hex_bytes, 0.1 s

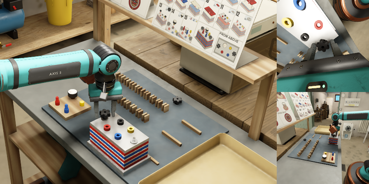R -70 1001 1320, 0 100 0, -98 0 -22, 48. Base. Camera 1146, 3 56 83, 100 -5 0

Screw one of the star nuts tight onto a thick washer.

800800800803801563907800800800
